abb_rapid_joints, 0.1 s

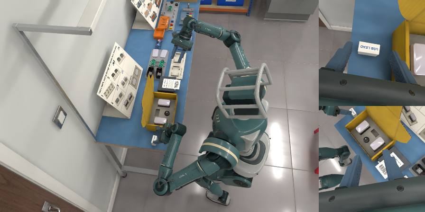R joints 105 52 -70 87 -56 91 -34, 477 -188 352, 11 63 -77, 99 -17 0, 40. L joints 53 47 -61 140 -149 107 82, 418 189 93, 64 13 -76, 21 -98 1, 69. Torso joints 312. Base. Camera -3 700 1480, 31 -43 -85, -88 -48 -8
T_ROB_R: MoveAbsJ [105.4,52.1,-69.9,86.8,-56.2,90.5,-33.8], vmax, fine, tool0;
T_ROB_R: g_MoveTo 39.7;
T_ROB_L: MoveAbsJ [53.2,47.2,-60.8,139.7,-148.6,107.2,82.3], vmax, fine, tool0;
T_ROB_L: g_MoveTo 69.5;
Set_torso [312.2];
Set_base [0.0,0.0,0.0];

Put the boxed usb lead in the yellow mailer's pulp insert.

T_ROB_R: MoveAbsJ [105.3,52.1,-69.9,86.9,-56.2,90.4,-33.8], vmax, fine, tool0;
T_ROB_L: MoveAbsJ [54.1,46.3,-62.2,139.1,-148.8,108.7,84.0], vmax, fine, tool0;
Set_torso [313.1];
Set_base [0.0,-0.2,0.0];
